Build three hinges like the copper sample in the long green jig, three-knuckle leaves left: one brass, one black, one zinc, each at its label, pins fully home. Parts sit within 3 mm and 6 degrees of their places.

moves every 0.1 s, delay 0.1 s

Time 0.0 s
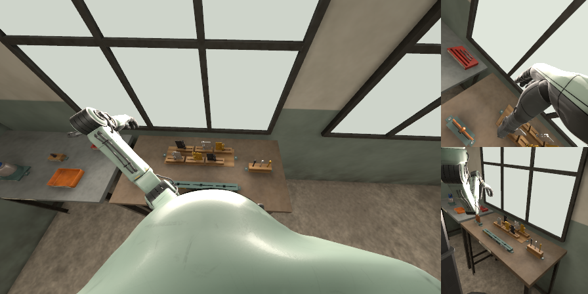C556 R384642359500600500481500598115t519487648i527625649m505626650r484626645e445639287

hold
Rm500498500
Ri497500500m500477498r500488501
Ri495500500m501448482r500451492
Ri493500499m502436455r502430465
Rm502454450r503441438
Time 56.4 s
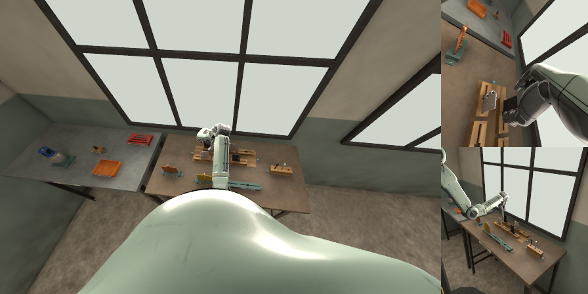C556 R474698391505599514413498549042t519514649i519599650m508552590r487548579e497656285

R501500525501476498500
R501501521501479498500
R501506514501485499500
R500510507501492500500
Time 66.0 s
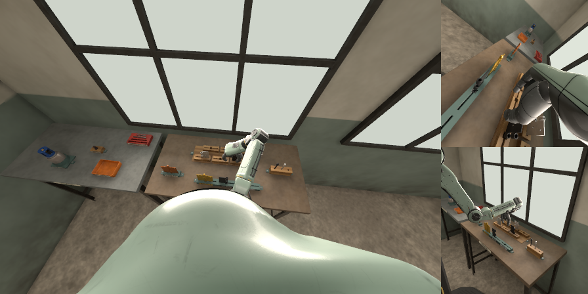C556 R516700362500600499401500511032t519520649i520592650m508552589r487549579e513655284

R516496532495500500500
R514498528496500500500
R510504518497500500500
R504510507
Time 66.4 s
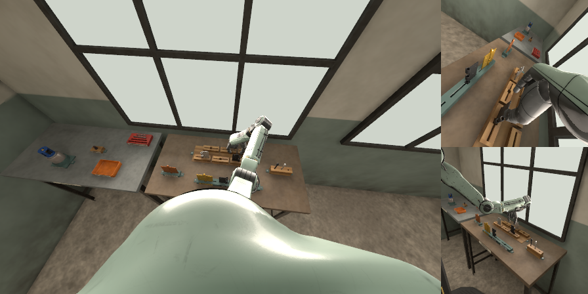C556 R523699376499599490401500511032t519520649i520592650m508552589r487549579e521642302

R501508501
hold
hold
hold
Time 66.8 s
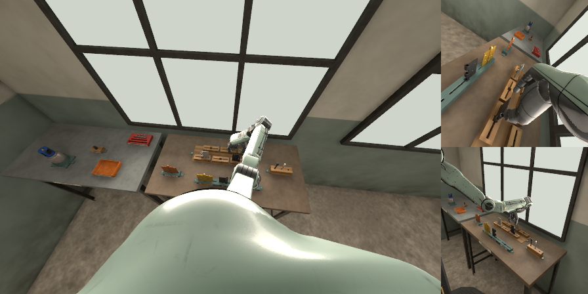C556 R524701377499599490401500511032t519520649i520592650m508552589r487549579e522639306

hold
hold
hold
R499508500
R499515500
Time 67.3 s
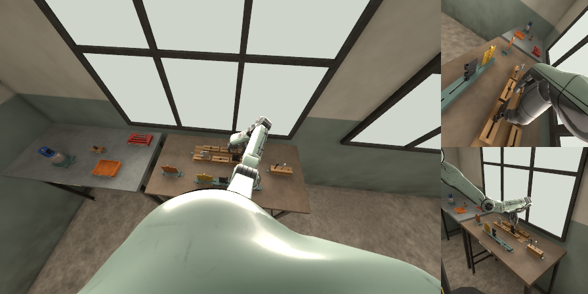C556 R524701377499599490401500511032t519520649i520592650m508552589r487549579e522639305

R500516501
R500514501
R500509500
hold
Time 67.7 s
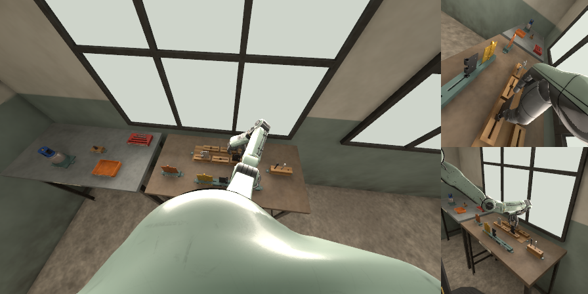C556 R523708377499599489401500511032t519520649i520592650m508552589r487549579e522638306

hold
Rt500501500i500498500
Rt500505500i500495500
hold
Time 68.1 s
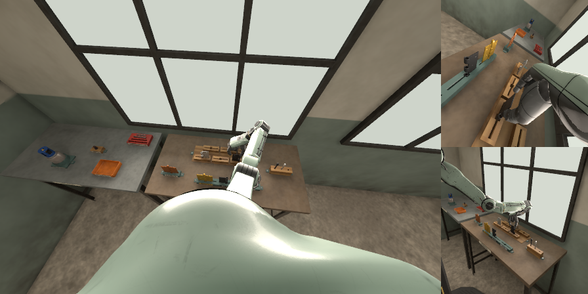C556 R524709377499599490401500511032t519520649i520591650m508552589r487549579e523638306

Rt500505500i500495500
Rt500504500i500495500
Rt500504500i500495500
Rt500499500i500495500
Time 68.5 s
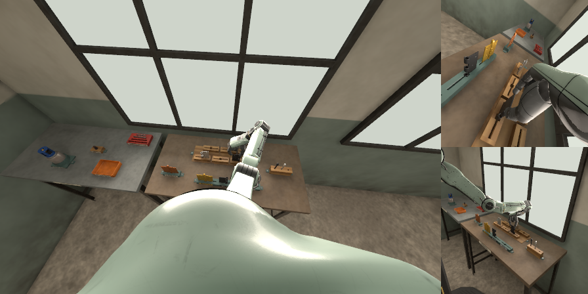C556 R524709377499599490401500511024t519525649i520585650m508552589r487549579e522638306

Rt500503499i500497499
Rt501508498i501494498m500500497r500500497
Rt501510498m500500496
Ri501493499r500500496
Rm500500496r500500497
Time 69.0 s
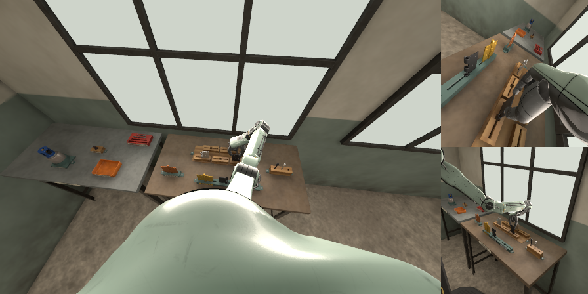C556 R524709377499599490401500511022t520527648i520584650m508553587r487549577e522638306

Rt500507499m500500496r500500497
Rm500500496r500500497
Rm500500496r500501497
R500498500
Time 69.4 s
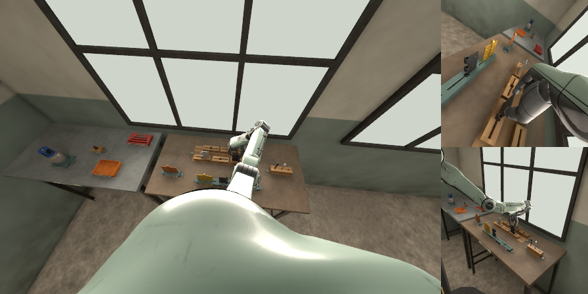C556 R524709377499599490401500511022t519527648i520584650m508553582r487549573e522638306

R500489500m500500496r500501497
R500480500
R500477500500501500500m500501497r500501497
R500478498500502500500
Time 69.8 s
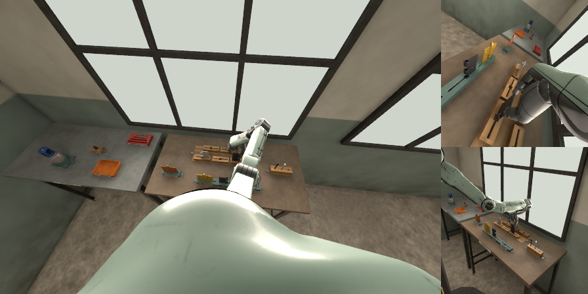C556 R524704377499599490401500511022t519527648i520584650m508553578r487550570e522639305

R500486497500506500500
R500496495499512500500
R501500491499520500500
R502500487500528500500
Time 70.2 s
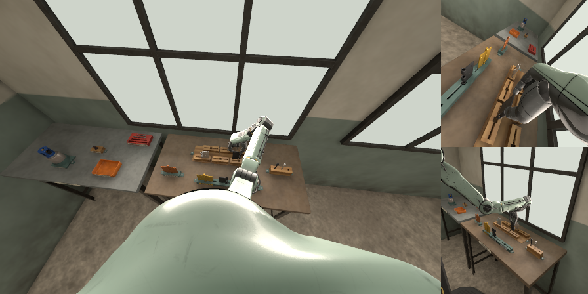C556 R524698376498599490402501521023t519527648i520584650m508554576r487551568e521643301

R502500485501533500500
R501499484500535501500
R501500482500538501500
R501501482500540500500
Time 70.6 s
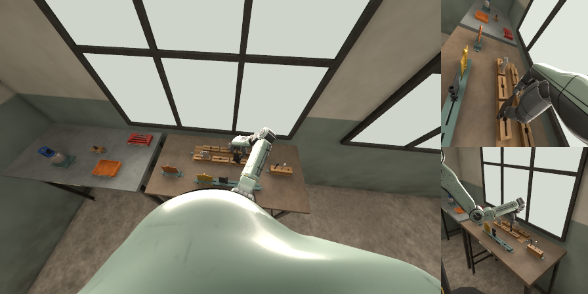C556 R524698370493599492424500564023t519527648i520584650m508554576r487551568e516655283

R502501482500541499500
R502500482500540499500
R501500482500538500500
R501501484500535500500
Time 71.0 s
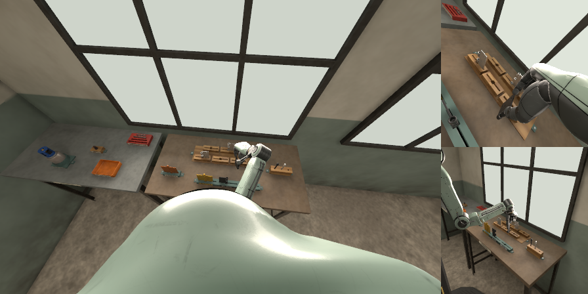C556 R525699362490599497476500597023t519527648i520584650m508554576r487551568e505663261

R501501486500533500500
R501501486500532499500
R501501486499531499500
R500501487499530500500
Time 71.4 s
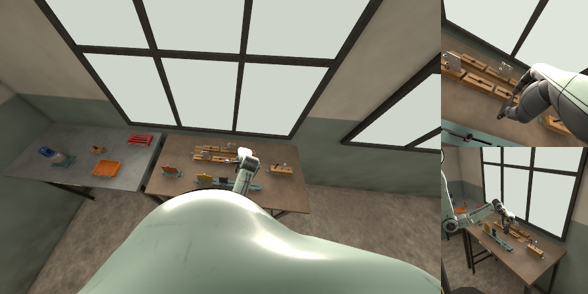C556 R526699355489599503528500596023t519527648i520584650m508554576r487551568e497665246

R500501488500529500500
R500501487500529499500
R500500487499530499500
R501500487499531500500
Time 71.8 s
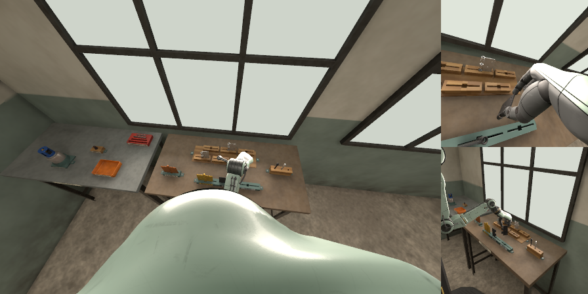C556 R526699349492599508568500573023t519527648i520584650m508554576r487551568e495665238

R500501486499532500500
R499501485499534500500
R497500484499535500500
R494501483499532500500
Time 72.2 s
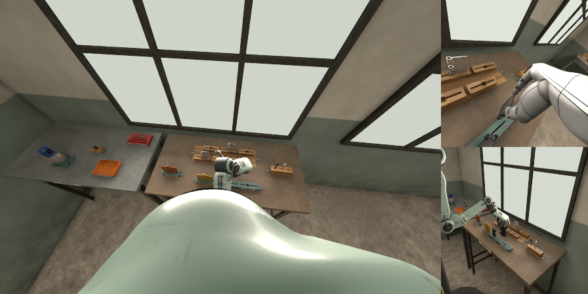C556 R526699343497599511595500532023t519527648i520584650m508554576r487551568e496665240

R491502484499527500500
R489505487499519501500
R489510490498511501500
R492512493
